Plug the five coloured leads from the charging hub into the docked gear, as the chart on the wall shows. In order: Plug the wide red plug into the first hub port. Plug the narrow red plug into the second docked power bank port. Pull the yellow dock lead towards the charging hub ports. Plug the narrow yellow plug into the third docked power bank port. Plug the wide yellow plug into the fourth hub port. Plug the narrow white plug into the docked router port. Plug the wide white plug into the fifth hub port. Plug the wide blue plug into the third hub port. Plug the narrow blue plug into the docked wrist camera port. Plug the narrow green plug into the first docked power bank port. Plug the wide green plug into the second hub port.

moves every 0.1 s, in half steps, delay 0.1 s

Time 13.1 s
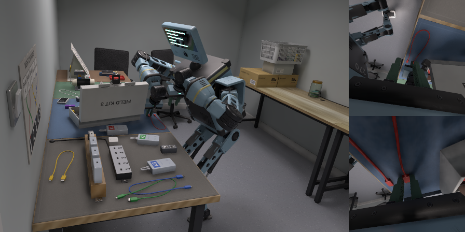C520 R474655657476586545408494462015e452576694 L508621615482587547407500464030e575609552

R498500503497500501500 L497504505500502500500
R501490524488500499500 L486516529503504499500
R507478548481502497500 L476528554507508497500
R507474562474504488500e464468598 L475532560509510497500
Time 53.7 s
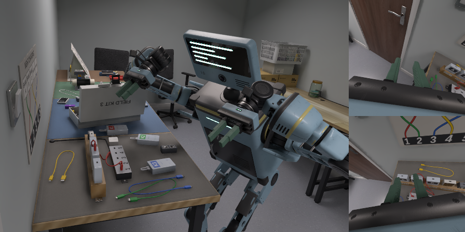C520 R457577491443563448437507577030e459575582 L536581422437550441432500573030e632583418

R456540521513512468500
R456540521510514468500
R457538520510514468500 L501500501
R457538520512514470500
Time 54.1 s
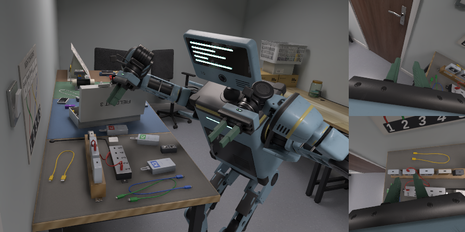C520 R447586496456580459447514584030e457579584 L536581422437550441432500573030e632583418

R456538521513514471500
R453540524513514471500
R449544526513514471500
R446546529513514471500
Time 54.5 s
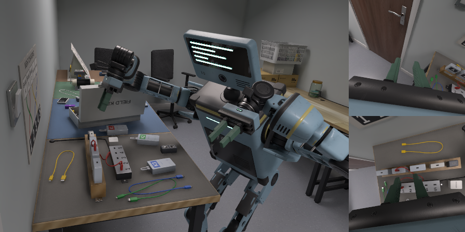C520 R437594501472592471460516590030e456582583 L536581422437550441432500573030e632583418

R440552532513516471500
R436556534513516474500
R435562538515516478500
R432564541513516483500
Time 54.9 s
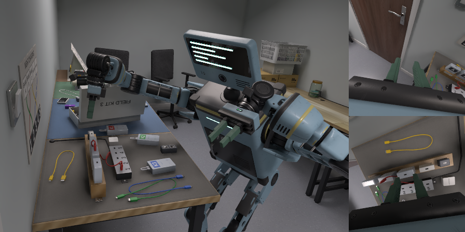C520 R424606507490598483474514596030e455586581 L536581422437550441432500573030e632583418

R434566542512514487500
R438566541511512491500 L500498500
R441572540511510494500
R443576538510508495500
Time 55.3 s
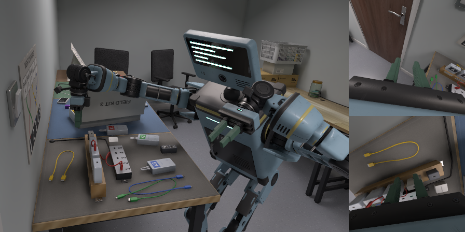C520 R409621516499600493485507599030e455591578 L536581422437550441432500573030e632583418

R449580534510508498500
R456582530507508501500
R470576521504506501500 L503500500
R483564512
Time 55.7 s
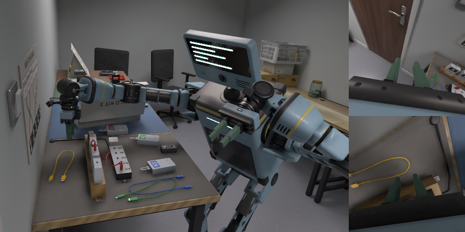C520 R399639523501600499491501600030e455597575 L536581422437550441432500573030e632583418

R496536504501500501500
R499510501
R500500500
hold
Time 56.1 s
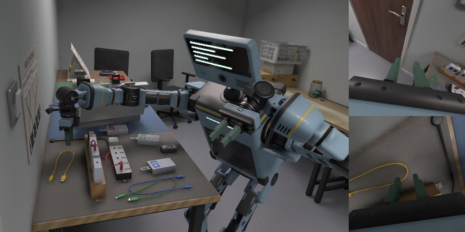C520 R397646524500600500491500600030e454601575 L537581422437550441432500573030e633583418

R500502500
R494518503
R492534506
R493540505
R497538503
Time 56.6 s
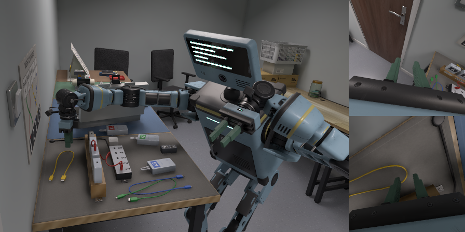C520 R396649525500600500491500600030e454603575 L537581422437550441432500573030e633583418

R500532500
R500524500
R500514500
hold
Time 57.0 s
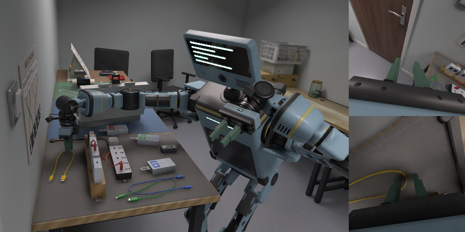C520 R396656525500600500491500600030e454606575 L537581422437550441432500573030e633583418

hold
R500506500500500500470
hold
hold
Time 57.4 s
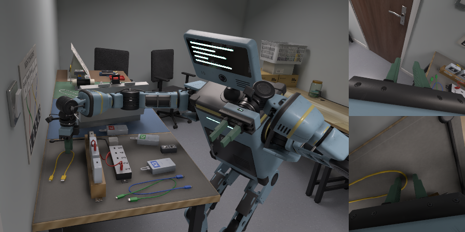C520 R396656525500600499491501600020e454606576 L537581422437550441432500573030e633583418

hold
hold
hold
R500498500
R501490499
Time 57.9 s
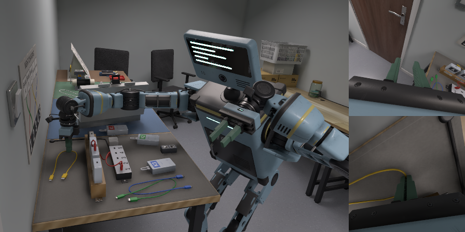C520 R396656525500600499491501600003e454606576 L537581422437550441432500573030e633583418

R504476498
R507464498
R510456498
R514450494
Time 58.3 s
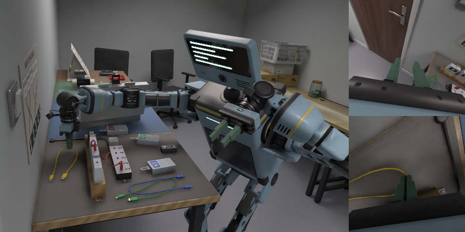C520 R397651525500600500491500600003e454604577 L537581422437550441432500573030e633583418

R521440489
R531432485
R535426480
R533424476e505460491
